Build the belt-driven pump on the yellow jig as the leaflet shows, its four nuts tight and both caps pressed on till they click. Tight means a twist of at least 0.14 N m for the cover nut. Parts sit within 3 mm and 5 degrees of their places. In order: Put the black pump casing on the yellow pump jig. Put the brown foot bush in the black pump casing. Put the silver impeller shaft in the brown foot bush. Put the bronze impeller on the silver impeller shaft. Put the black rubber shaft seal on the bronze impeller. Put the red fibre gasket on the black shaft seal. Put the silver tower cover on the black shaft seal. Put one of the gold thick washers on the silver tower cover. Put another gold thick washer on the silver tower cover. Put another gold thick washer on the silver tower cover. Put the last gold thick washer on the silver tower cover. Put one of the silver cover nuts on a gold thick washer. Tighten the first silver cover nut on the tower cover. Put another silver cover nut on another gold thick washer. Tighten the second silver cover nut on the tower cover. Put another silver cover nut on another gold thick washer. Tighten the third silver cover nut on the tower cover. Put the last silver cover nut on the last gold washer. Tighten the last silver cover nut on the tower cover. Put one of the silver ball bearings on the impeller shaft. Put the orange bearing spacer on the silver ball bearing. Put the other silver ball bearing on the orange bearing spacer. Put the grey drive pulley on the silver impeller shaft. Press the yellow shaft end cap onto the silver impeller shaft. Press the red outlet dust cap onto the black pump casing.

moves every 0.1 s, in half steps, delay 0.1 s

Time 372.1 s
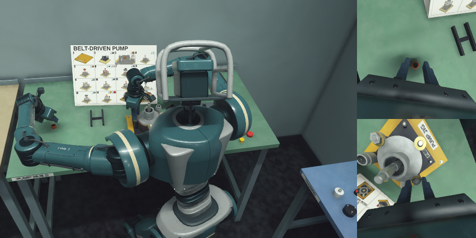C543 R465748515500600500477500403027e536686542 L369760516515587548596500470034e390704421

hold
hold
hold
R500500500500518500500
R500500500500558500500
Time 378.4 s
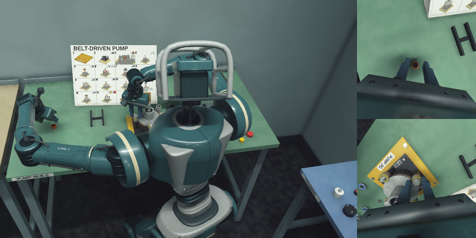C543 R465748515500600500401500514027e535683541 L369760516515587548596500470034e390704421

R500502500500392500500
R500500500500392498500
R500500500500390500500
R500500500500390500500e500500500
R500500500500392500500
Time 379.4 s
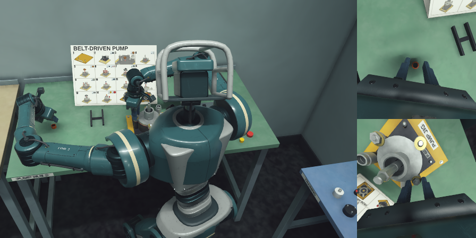C543 R465749515500600500477500403027e535686542 L369760516515587548596500470034e390704421

R500500500
hold
hold
R500500500500528500500
R500500500500570500500
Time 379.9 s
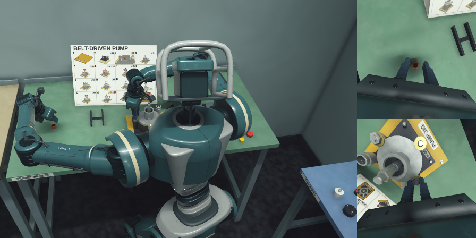C543 R465749515500600500475500403016e535686542 L369760516515587548596500470034e390704421

R500500500500596500500
R500500500500604500500
R500500498500606500500
R500500498500608500500e498486498
R500500498500606500500
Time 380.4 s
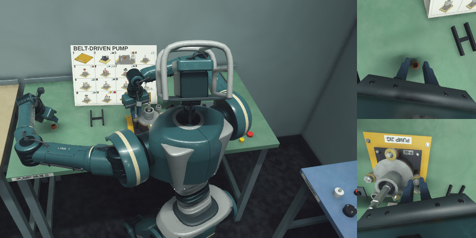C543 R465749515500600500413500451016e535686541 L369760516515587548596500470034e390704421

R500500498500606500500
R498500498500608500500
R498500498500606500500
R498500498500606500500
R498500498500606500500e497484495
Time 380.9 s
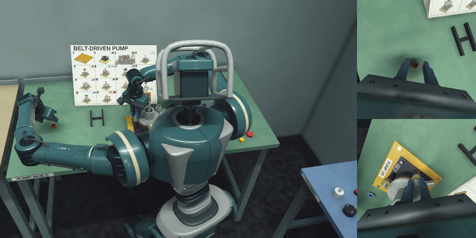C543 R465749515501600500415500553016e535683541 L369760516515587548596500470034e390704421

R498500498500608502500
R498500498500608502500
R498498498500606502500
R498498498500606500500
R498498498500606500500
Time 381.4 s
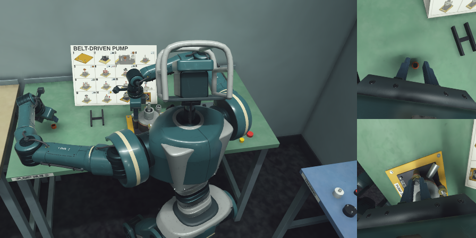C543 R465749515501600500498500600016e535680540 L369760516515587548596500470034e390704421

R498498498500606502500
R498498498500608502500e501482496
R498498498500606502500
R498498498500606500500
R498498498500606500500
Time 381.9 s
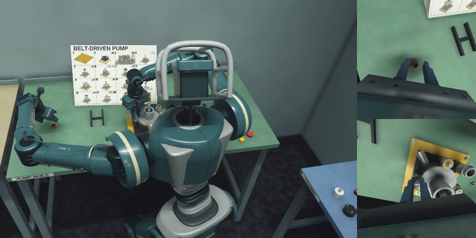C543 R465749515500600500576500565016e535676539 L369760516515587548596500470034e390704421

R498498498500608500500
R498498498500606500500e495478491
R498498498500598500500
R498498498500584500500
R498498498500564502500
